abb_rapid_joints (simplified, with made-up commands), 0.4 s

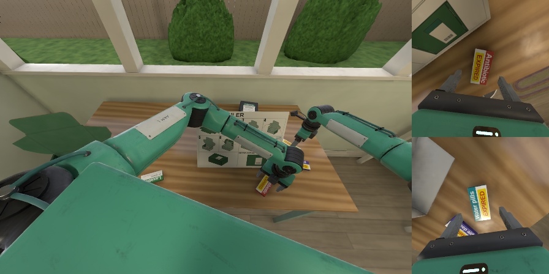R joints 76 35 -93 66 84 -74 -34, 715 -287 64, 0 0 -100, 92 -40 0, 88. L joints 76 -5 -105 89 76 -77 75, 432 -166 63, 0 0 -100, -38 -92 0, 88. Torso joints 681. Base. Camera 126 24 685, 57 21 -79, 35 -94 0
T_ROB_R: MoveAbsJ [75.6,34.6,-93.2,65.8,83.7,-74.5,-33.9], v10, fine, tool0;
T_ROB_R: g_MoveTo 87.5;
T_ROB_L: MoveAbsJ [76.2,-5.3,-104.5,88.5,75.9,-76.9,74.7], v10, fine, tool0;
T_ROB_L: g_MoveTo 87.5;
Set_torso [681.0];
Set_base [0.0,0.0,0.0];

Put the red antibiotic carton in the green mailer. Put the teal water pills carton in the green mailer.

T_ROB_R: MoveAbsJ [71.8,32.2,-93.5,60.9,82.4,-71.1,-35.4], v150, fine, tool0;
T_ROB_R: g_MoveTo 81.5;
T_ROB_L: MoveAbsJ [72.7,-6.3,-107.8,84.2,73.6,-73.4,73.1], v150, fine, tool0;
T_ROB_L: g_MoveTo 81.5;
Set_base [0.0,-0.1,0.0];
